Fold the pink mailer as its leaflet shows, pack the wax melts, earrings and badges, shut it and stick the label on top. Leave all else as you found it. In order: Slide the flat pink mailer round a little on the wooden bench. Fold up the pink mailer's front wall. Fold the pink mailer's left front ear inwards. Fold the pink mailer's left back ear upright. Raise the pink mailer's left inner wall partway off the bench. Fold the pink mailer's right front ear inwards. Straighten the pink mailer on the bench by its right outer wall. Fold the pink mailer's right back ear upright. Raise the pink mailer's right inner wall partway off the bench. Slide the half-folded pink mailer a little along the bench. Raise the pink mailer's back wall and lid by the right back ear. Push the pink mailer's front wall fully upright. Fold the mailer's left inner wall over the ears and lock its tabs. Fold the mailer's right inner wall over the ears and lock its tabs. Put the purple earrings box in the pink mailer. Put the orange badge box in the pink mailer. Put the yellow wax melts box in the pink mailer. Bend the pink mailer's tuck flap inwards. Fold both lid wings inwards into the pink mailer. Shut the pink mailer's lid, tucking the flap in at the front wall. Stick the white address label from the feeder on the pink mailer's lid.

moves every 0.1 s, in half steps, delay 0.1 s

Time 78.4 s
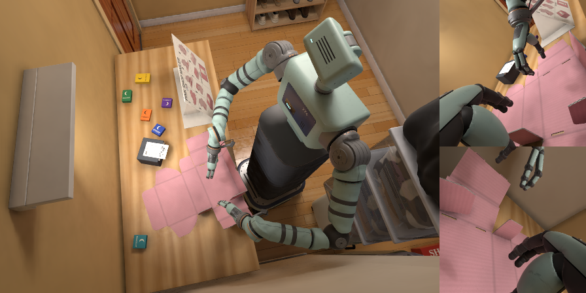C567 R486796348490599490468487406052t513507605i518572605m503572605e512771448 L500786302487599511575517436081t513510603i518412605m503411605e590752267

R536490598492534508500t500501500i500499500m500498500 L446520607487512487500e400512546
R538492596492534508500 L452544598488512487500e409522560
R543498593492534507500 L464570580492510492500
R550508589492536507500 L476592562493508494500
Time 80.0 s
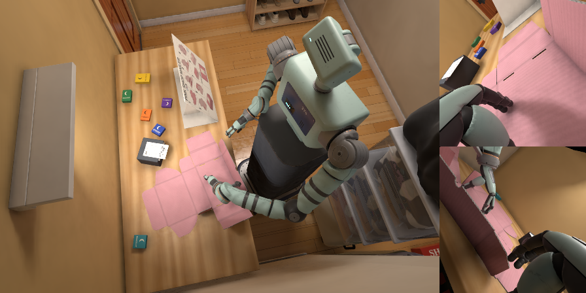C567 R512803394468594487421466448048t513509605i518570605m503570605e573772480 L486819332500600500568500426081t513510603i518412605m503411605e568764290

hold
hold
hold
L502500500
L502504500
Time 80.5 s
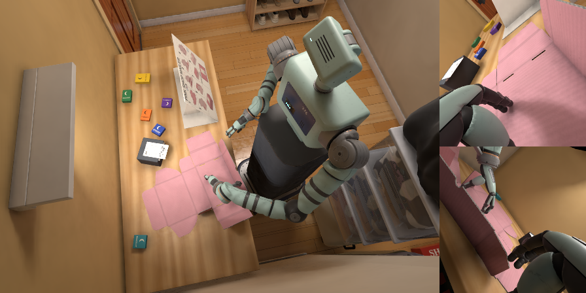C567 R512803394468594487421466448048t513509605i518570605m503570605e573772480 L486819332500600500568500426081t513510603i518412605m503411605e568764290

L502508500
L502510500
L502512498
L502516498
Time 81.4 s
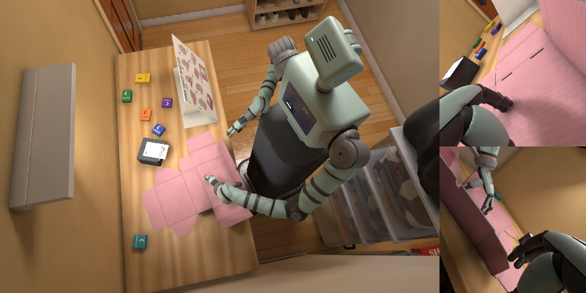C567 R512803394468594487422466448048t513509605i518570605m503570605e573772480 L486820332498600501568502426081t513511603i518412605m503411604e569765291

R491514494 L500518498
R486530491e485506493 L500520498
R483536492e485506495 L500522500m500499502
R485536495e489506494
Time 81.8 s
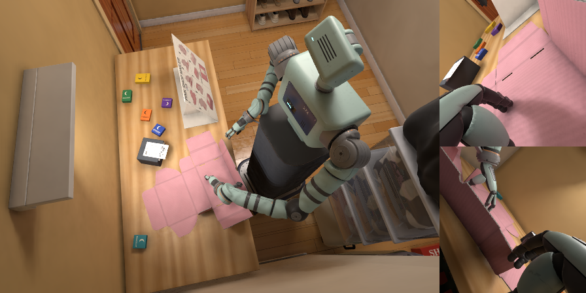C567 R510809393468594487422466448048t513509605i518570605m503570605e570773479 L486820332497600502568503426081t513511603i518412605m503411605e569765291

R485536495e491508494
R481532492e488508491
R462512486e469514483 Lt501498501
R442490477e452518477 Lm501498502
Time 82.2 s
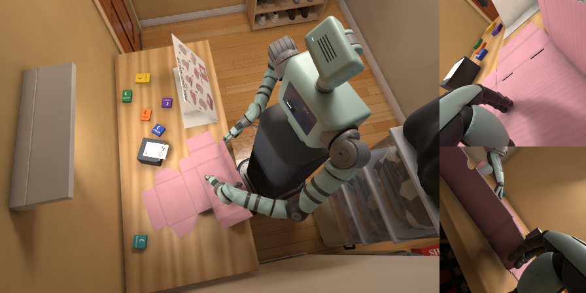C567 R506815391468594487422466448048t513509605i518570605m503570605e566776477 L487820332497600502568504426081t513511603i518412605m503411605e569765291

R437482470e447518472
R442482467e450518467
R454484459m500501500e460518460
R468486452m500502500e467520454
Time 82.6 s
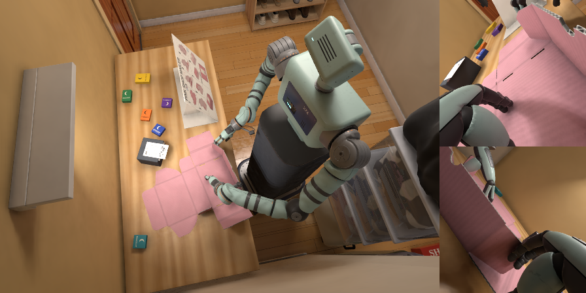C567 R494811383468594487421466448047t513509605i517569605m503569605e556780469 L486820332497600502568504427081t513511603i518412605m504411606e569765291

R485490448m500501500 Lt500498501
R501496447t500502500i500499500m500498500 Lm500497501
R512502455t500503500i500497500m500498500
R516510465t500510499i500493499m500496499
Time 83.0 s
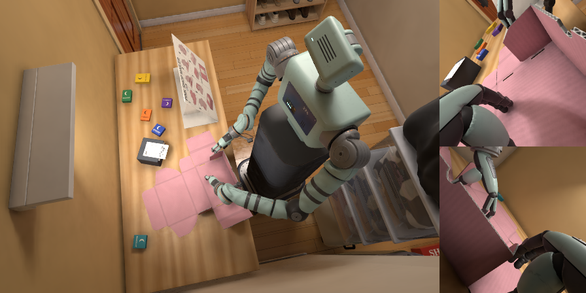C567 R494810374468594487422466448046t513509605i517568605m503569605e554783461 L486820332497600502568504427081t513511603i518412605m504411606e569765291

R517510469t501520496i500486498m500493498 Lt500497501m500497501
R517504471t501523495i500485497m500491498
R517500471t502522494i500485497m500490499 Lm500497501
R514498472t502516496i500490498m500494500e503504478
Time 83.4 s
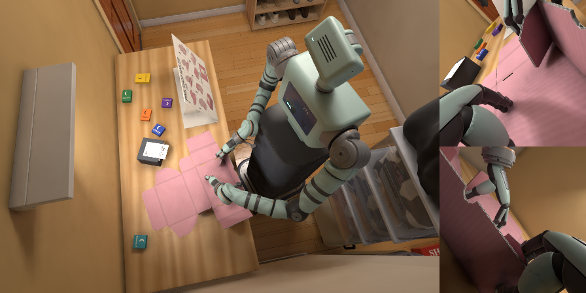C567 R499812366468594487421466448016t512528602i517553603m503559603e558785453 L486820332497600502568504427081t513511603i518412605m504411605e569765291

R512498472t502509497i500495499e489502483
R512498472t501507499i500494499m500494500e483502486 Lm500496501
R512498474t501505500m500495500e489502485
R511500478t502507498i500491498m500495499
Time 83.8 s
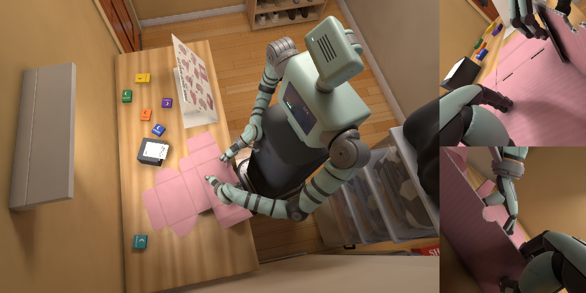C567 R503812361468594487421466448008t512531602i517551604m503553604e556786449 L486820332497600502568504426081t513511603i518412605m504411605e569765291

R510500482t502509496
R509496486t502506498i500495499m501500500
R510476490t501503499i500499499m500501500 Lm500496500
R511454496t500501500i500500499
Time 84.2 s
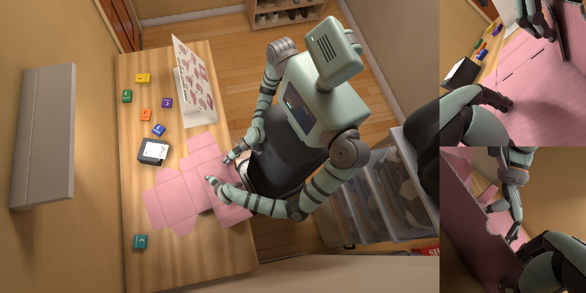C567 R505810358468594487421466448009t512529603i517551604m504551603e558786447 L486820332497600502568504426081t513511603i518412605m504411605e569765291

R514432503t499500500i500501499m499502500 Lm499495500
R510424508500498498500t500501500i500499500m500501501e510500490
R483440513506486493500t500499500i500501501m500502501e456500503
R454458514510474490500t500490501i500509501m500508501e416496510
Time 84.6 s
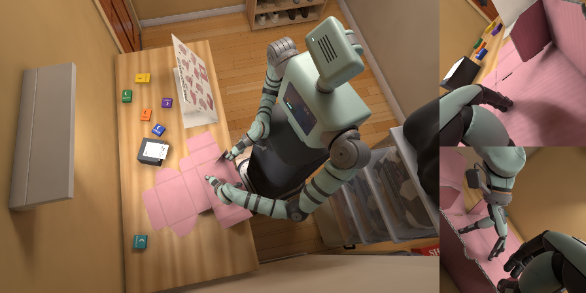C567 R507796359471595487423468444011t512529603i517552604m503553604e556786446 L487820332497600502568503426081t512510603i518412605m503409605e569765291

R441464516513468488500t500484501i501515501m500514501 L498524502m500497501
R444466514511468488500t501485501m500512501
R464478506506480491500 L500524500t501498501
R485492501503494497500t500495500i500503500
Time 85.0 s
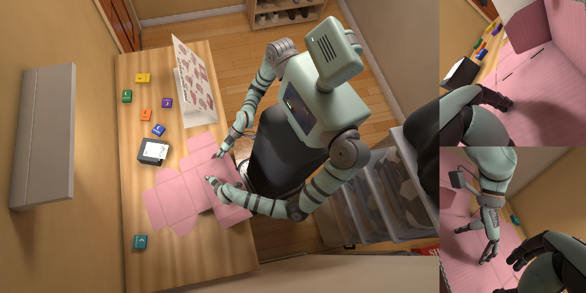C567 R498789362480597489434478428038t512515604i517565605m503566605e543784447 L486820332497600502568503426081t513511603i518412605m504410605e569765291

hold
Ri500501500m500501500
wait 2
R494502501
R492504500
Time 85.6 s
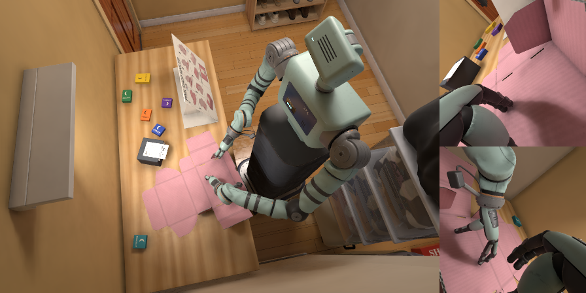C567 R497789362480597489435479427043t512511604i517567605m503568605e541784446 L487820332497600502568503426081t513510603i518412605m504410605e569765291

R490504500
hold
hold
hold
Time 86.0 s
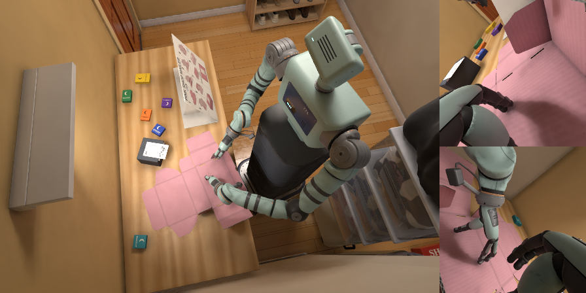C567 R497789362480597489435479427043t512511604i517567605m503568605e540784447 L487820332497600502568503426081t513510603i518412605m504410605e569765291

Rt500499501i500502501m500499500
Rt500494501i499507501m500489496
Rt500486501i497514501m501474480 Lt500499500
Rt500482499i496517498m501474468
Rt501484498i497513497m501482468
Rm501493478
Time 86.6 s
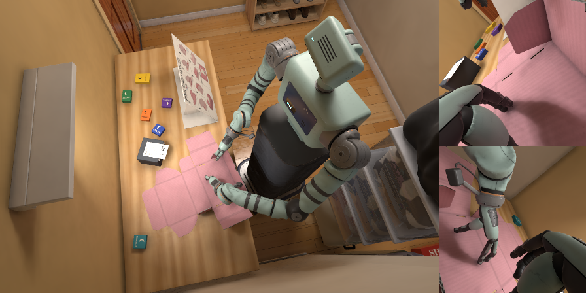C567 R497789362480597489435479427052t512499605i515583606m504543586e540784447 L487820332497600502568503426081t513510603i518412605m504410605e569765291

hold
Rm501499495 Lm499496502
Rm500500498 Lt500500499
R470506516503500495500 Lt500501499
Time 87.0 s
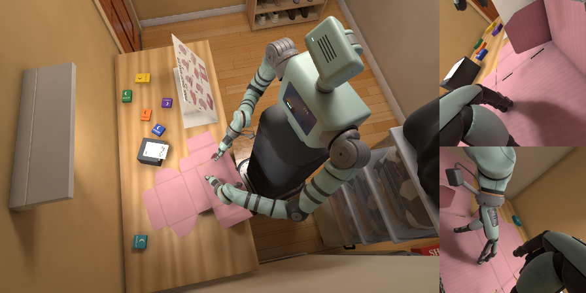C567 R497789362480597489435479427058t513489603i513585605m505536564e540784447 L487820332497600502568504426081t513510603i518412605m504410605e569765291

R430516540507500487500 Lt500502499m499496501
R404524555508500481500 Lt500505498
R397528557508500481500 Lt500506497m499497500
R409546543510500484500 Lt500505498
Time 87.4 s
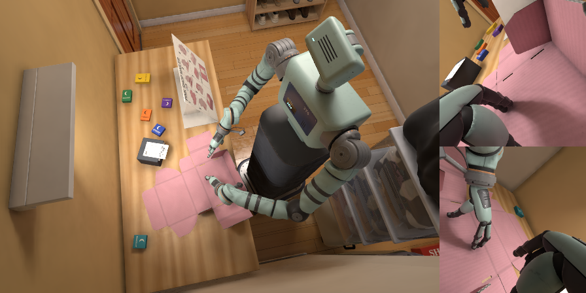C567 R482794371490599494434489426059t513489603i513585605m505536563e530780452 L487820332496600503568505426081t513512602i518412605m503410606e570765291

R426572521509500486500
R450594505506500489500 L500522500
R474606496
R491586496
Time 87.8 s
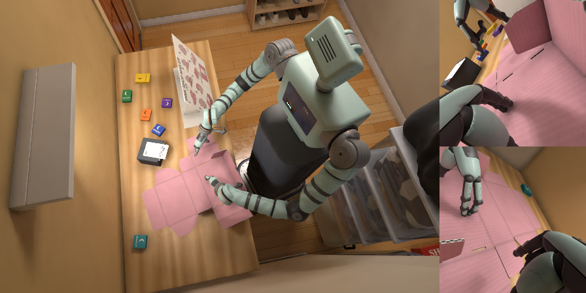C567 R469811375500600500433500426059t513489603i513585605m505536563e525778452 L487821332496600503568505426081t512515601i518412605m503410605e570765291

R498548500
R498520500
hold
R498502500i500504498
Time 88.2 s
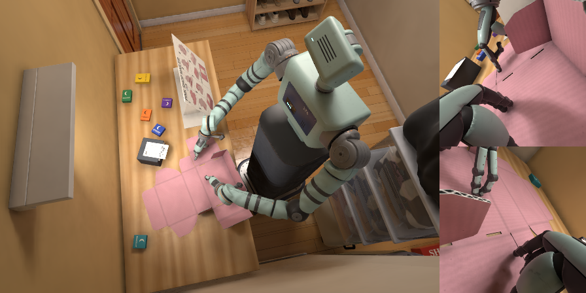C567 R469820375500600500433500426059t513489603i513585605m505536563e526779452 L487821332496600503568505426081t512515601i518412605m503410605e570765291

Ri500505498
Ri500506498
R498504502t500501500 L500518502
R496506501i500506498 L500514502
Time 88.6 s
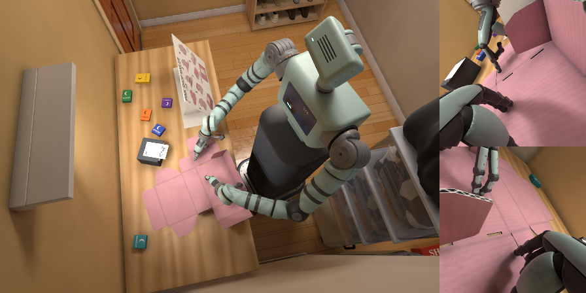C567 R469821375499600500433499426061t513489603i513589604m505536563e527779452 L487821332496600503568504426081t512515601i518412605m503410605e570765291

R496506499t500501500 L500510500
R498506500 Lm500497501
Ri499500500 L498510502t500497502
R498506502 L498508502t500496503
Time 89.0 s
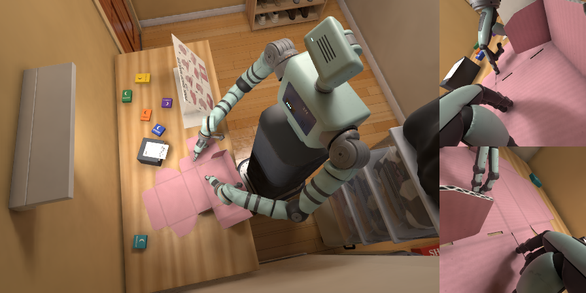C567 R469821375500600500433500426063t513488603i513592603m505536563e526779452 L487820332497600502568503426081t512514601i518412605m503409606e569765290

R511508496498504500500t500503501i500499500 L505508495495504493500
R532508486498510500500 L518508483495510495500t500498501
R547508480500514500500i501498501 L528508473497514495500m500500501
R556506477500514502500t507503502i501497502 L532508468497514495500m501505501
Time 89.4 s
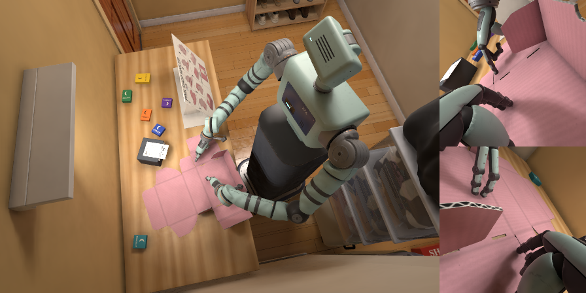C567 R472821373500600500430500429063t506488602i512592602m505536563e529780450 L489820329499600501564502423081t513510603i518412605m502403605e570764289

R558506476498514502500t509504502 L534508468497514497500m501507501
R557506476498516500500t510504502i502496502 L534508468498514498500m501509501
R555506475500516500500t510504501i502496502 L532508468499514496500t501500500m501510502
R555506473500514500500t511504501i502495502 L532508468497516495500m501510502
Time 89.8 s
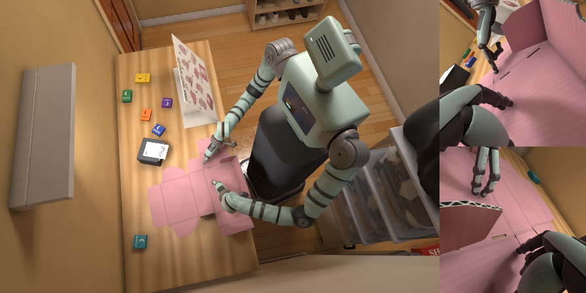C567 R485821368500600500422500438063t509488602i512591603m505536563e543785444 L496820322499600501554502416081t511511603i518412605m503405604e575763283

R555506473498514500500t511505501 L532508468497514497500i500499500m501510502
R555506473498516500500t511504501i502495502 L533508470497514497500t502499500m501511502
R541506480500512500500t511504501i502495502 L526508477498512498500m501511502
R521508490t510503500i501495502 Lt503499500m502511502
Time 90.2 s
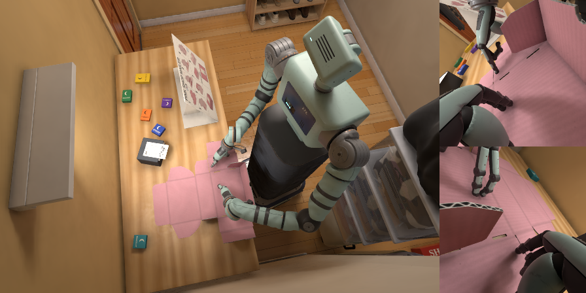C567 R495821363501600500416501446061t514490603i513590603m505536563e553786438 L502820317498600501545502411081t512511603i518411604m503408604e579762280

Ri501494502 L505508495m502511502
R502508498 Lt502499501
R502508498498502502500t507504500 Lm501511503
Rt506504501
